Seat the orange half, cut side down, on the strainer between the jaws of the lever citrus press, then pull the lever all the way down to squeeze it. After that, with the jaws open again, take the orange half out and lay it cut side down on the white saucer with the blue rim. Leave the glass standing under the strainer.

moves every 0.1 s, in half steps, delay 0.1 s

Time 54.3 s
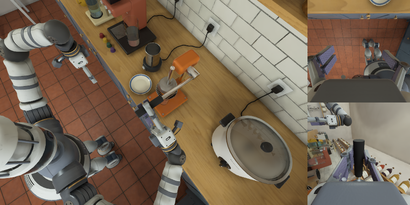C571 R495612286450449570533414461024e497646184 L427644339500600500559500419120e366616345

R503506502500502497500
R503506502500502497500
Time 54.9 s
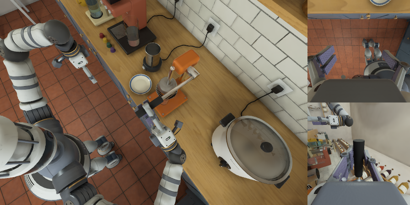C571 R495614286448449569530414459024e497647185 L427644339500600500559500419120e366616345

R503508502501502496500
R503508502
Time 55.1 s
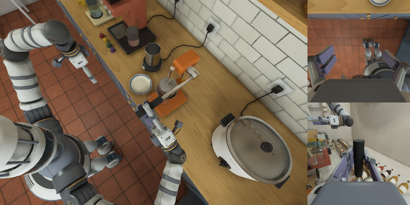C571 R495615286448449569530414459024e497647185 L427644339500600500559500419120e366616345

R503508502501502496500
hold
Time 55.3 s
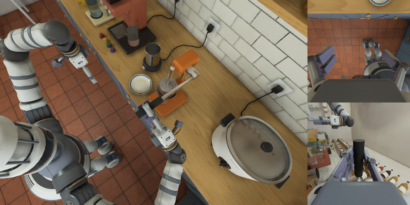C571 R495615286448449568529414458024e497647185 L427644339500600500559500419120e366616345

R503506502500502497500
R503506502501502496500
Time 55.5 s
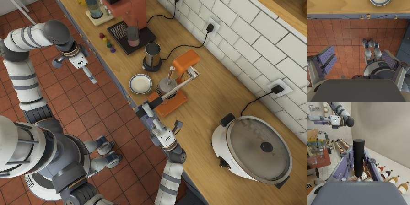C571 R495616286447449568528414458024e497647186 L427644339500600500559500419120e366616345

R503508502
R503508502501502496500
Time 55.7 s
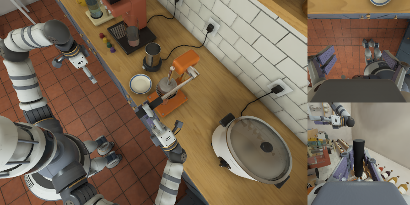C571 R495616286447449568528414458024e497648186 L427644339500600500559500419120e366616345

R503510502
R503512502501502496500
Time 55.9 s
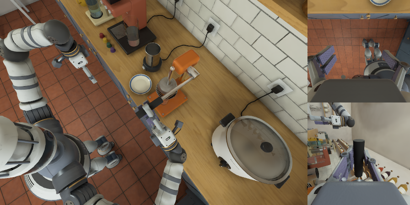C571 R495616286447449568527414457024e497648186 L427644339500600500559500419120e366616345

R503512502502502494500
R503514502
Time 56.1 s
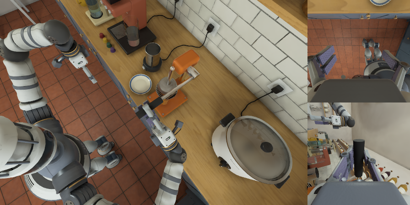C571 R495616286446450568527414457024e497648186 L427644339500600500559500419120e366616345

R503516502502502494500
hold
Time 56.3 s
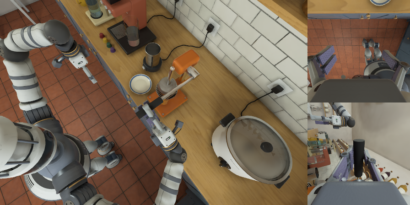C571 R495617286446450568526414457025e498648186 L427644339500600500559500419120e366616345

R503516502
hold
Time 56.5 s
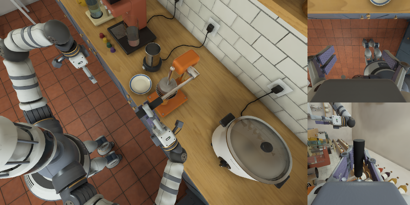C571 R495617286446450568526414457025e498648186 L427645339500600500559500419120e366616345

hold
hold
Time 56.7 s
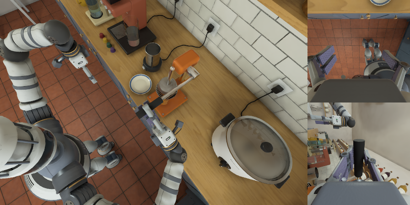C571 R495617286446450568526414457025e498648186 L427645339500600500559500419120e366616345

hold
hold
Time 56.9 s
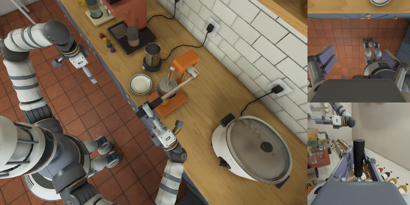C571 R495617286446450568526414457025e498648186 L427645339500600500559500419120e366616345

hold
hold
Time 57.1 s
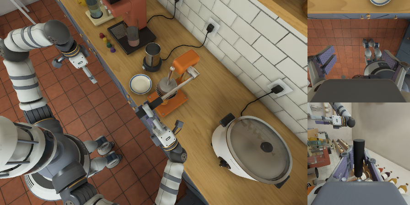C571 R495617286446450568526414457025e498648186 L427645339500600500559500419120e366616345

hold
hold
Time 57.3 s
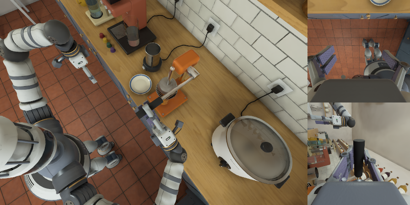C571 R495617286446450568526414457025e498648186 L427644339500600500559500419120e366616345

hold
hold
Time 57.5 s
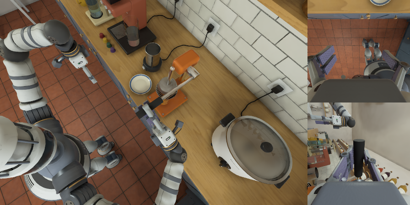C571 R495617286446450568526414457025e498648186 L427644339500600500559500419120e366616345

hold
hold
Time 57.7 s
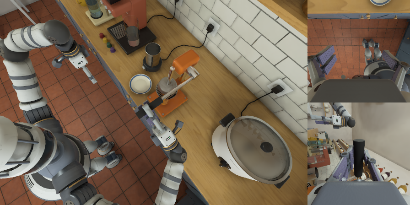C571 R495617286446450568526414457025e498648186 L427644339500600500559500419120e366616345

hold
hold
